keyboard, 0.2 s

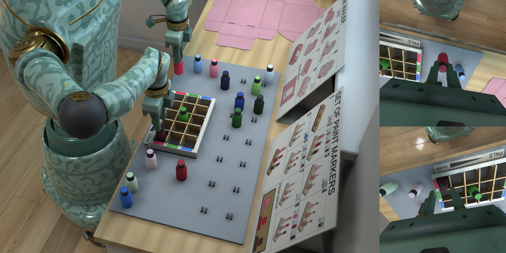R -96 873 826, 1 100 1, 28 -1 96, 36. L -46 860 1107, 0 100 -1, 28 1 96, 20. Base. Camera 983, -1 74 68, 100 1 0

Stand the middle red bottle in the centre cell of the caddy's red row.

R> a5 r13 s18 L> a4 r27 s32 x4
